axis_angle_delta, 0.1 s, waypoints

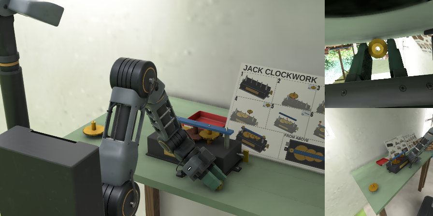R 403 -143 26, 0 -81 -59, 100 0 0, 27. Base. Camera -885 -710 893, 79 46 -41, 49 -87 -3

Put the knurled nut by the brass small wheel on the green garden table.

position: 0.0 0.1 -0.4; rotation: 0.63 -0.73 -0.28 1.2; gripper: 0.0
